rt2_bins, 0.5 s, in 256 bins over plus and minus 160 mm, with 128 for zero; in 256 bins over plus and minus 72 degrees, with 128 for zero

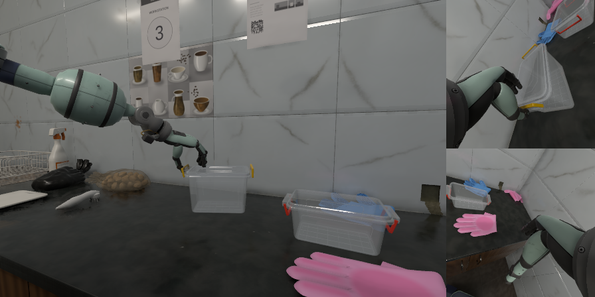R 446 75 1151, 0 0 -100, 100 0 0, 96, tips 15 -12 123, 21 106 124, 4 106 125, -13 107 122. L 459 730 994, 24 33 -91, -97 6 -23, 49, tips 14 -19 124, 21 -87 125, 4 -80 125, -12 -79 122. Camera 298 60 1117, 38 92 -9, 93 -38 -1

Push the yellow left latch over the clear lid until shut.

0 128 128 128 128 128 128 0 128 128 128 128 128 128 128 128 128 128 128 128 128 128 129 128 131 129 169 128 133 129 128 126 128 128 129 128 128 129 128
